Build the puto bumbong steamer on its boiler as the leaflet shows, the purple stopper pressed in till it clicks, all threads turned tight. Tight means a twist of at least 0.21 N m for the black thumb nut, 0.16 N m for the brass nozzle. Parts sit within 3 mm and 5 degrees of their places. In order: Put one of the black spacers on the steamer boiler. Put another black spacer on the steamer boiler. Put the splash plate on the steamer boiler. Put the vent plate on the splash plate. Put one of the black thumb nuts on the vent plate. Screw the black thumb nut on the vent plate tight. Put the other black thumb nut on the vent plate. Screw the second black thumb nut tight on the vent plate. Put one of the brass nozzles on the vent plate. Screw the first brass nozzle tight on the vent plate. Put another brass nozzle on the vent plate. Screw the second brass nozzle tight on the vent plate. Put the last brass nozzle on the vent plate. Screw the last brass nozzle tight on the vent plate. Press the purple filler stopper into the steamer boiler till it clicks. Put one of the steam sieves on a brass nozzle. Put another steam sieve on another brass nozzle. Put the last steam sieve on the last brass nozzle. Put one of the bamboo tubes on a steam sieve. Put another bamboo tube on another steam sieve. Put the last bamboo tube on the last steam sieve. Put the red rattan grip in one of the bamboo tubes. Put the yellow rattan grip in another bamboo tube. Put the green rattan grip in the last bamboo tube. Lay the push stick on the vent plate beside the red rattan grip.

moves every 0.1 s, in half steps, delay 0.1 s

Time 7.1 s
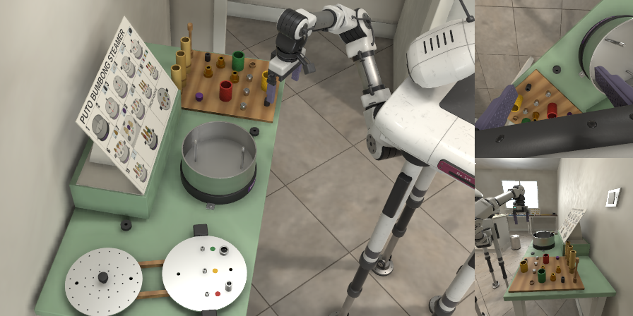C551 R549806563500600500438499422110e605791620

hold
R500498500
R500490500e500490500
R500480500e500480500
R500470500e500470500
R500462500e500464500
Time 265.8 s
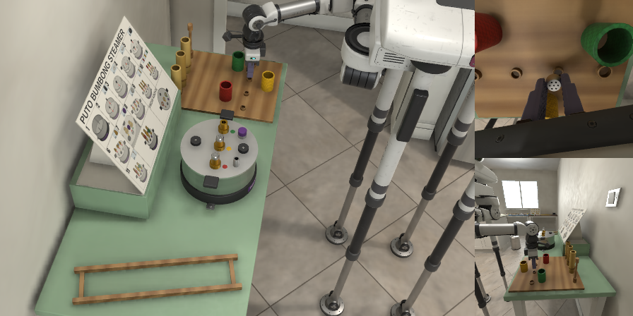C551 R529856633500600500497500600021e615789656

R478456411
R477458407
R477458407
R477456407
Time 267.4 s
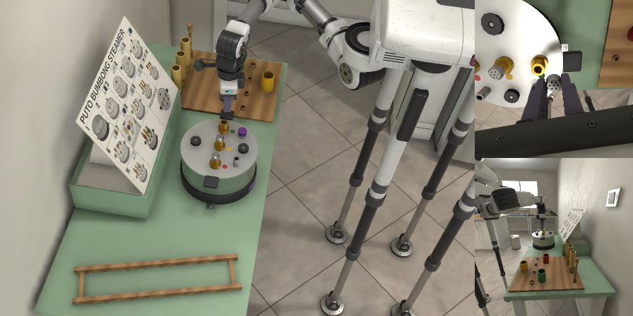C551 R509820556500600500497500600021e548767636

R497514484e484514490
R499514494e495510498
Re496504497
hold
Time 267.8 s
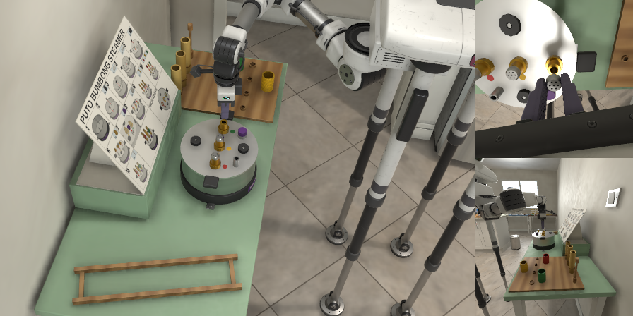C551 R508821553500600500498500600021e546769635

hold
hold
R498516501
R499530503
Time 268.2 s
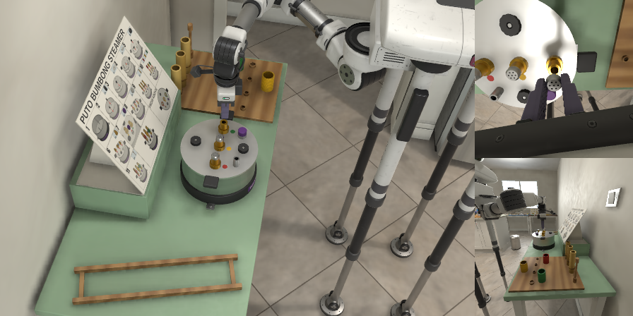C551 R508822553500600500497500600021e546769635

R501530502
R500522500
R500518500
R500516500
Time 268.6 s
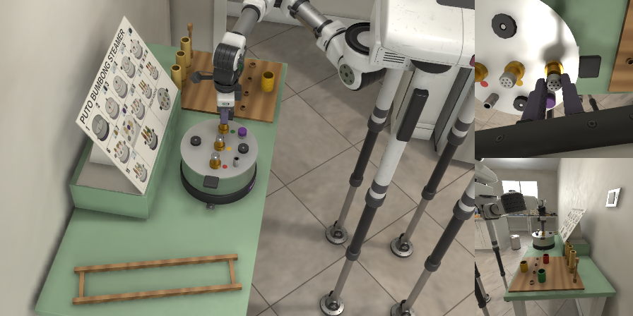C551 R508828553500600500497500600021e545772635

R500514500
R500512500
R500508500
hold
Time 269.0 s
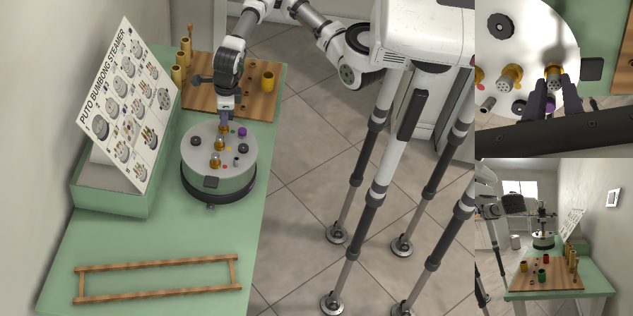C551 R507830553500600500497500600021e545773636

hold
R500504500500500500520
hold
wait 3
R500502500
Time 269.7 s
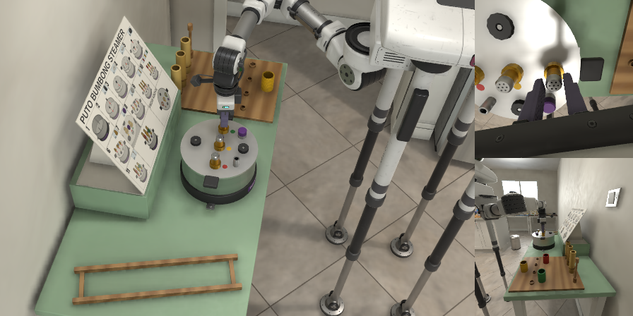C551 R507830553500600500497500600040e545773636

hold
hold
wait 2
R499476503
R494456507500500500505
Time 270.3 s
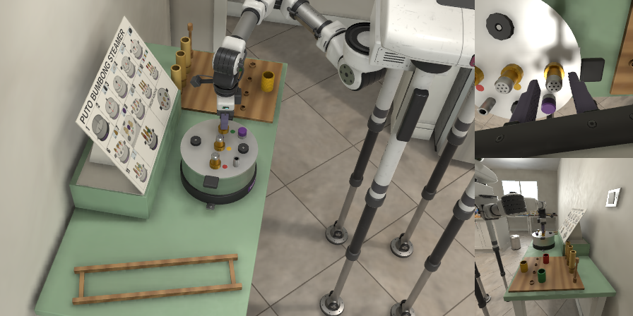C551 R507829553500600500497500600041e546772636

R483460525
R469474547500498500500
R455484569500496500500
R446488583500496500500
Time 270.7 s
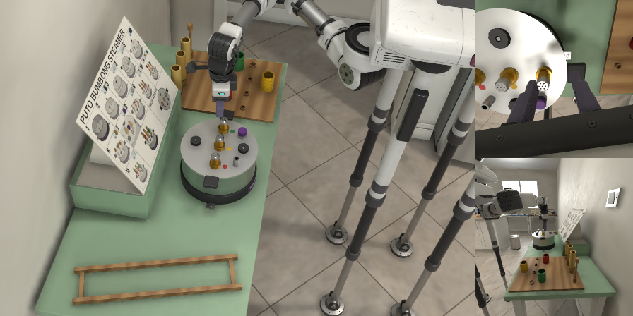C551 R501822563500600500496500600046e550770639

R440488590500496500500
R439486592
R439484592500496500500
R439486591
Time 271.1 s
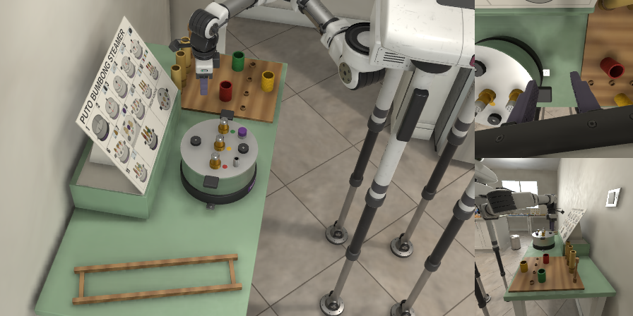C551 R488819582500600499493501600046e556771643

R439486591503496501500
R439490591502496504500
R439500588500496509500
R443514582499496516500
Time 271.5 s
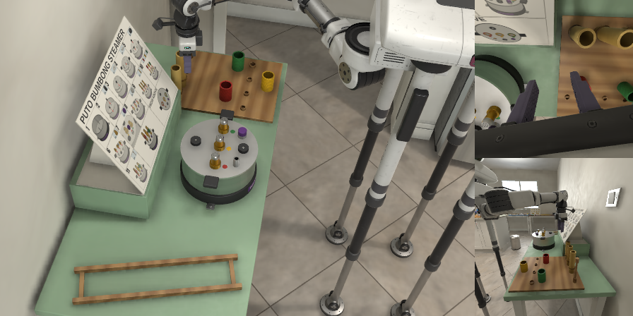C551 R475817602498600499490501600046e557771643

R454530561499498521500
R467540542500498520500e518542516
R480538523500498513500e514534511
R490532507499500507500
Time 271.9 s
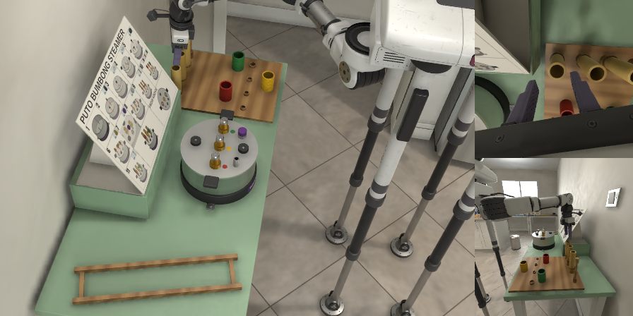C551 R468824612486599498488500599046e560778646

R498518501
R500506500
hold
hold
hold
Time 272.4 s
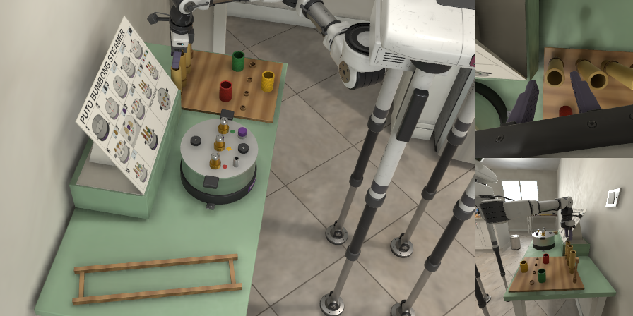C551 R468827613485599498489500599046e561779646

R502508499501500493500
R504518498504500485500
R504532498504500480500
R504544500501500479500
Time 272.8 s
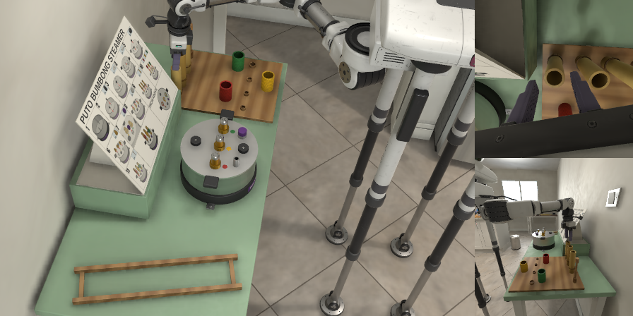C551 R468830612494600500489499599046e557779644

R503558501500500487500
R502562499
R500550500
R500534500
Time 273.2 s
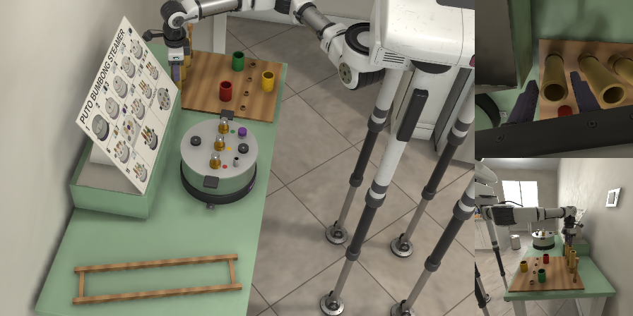C551 R469842612500600500489500599046e554784643

R500516500
hold
R500500500
R500500500500500500460
R500500500500500500460
R500500500500500500460
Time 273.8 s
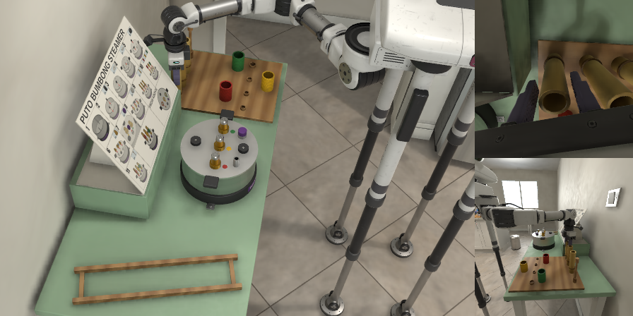C551 R469844612499600500489500599046e554785643

hold
R500500500500500500460
hold
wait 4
R500474500
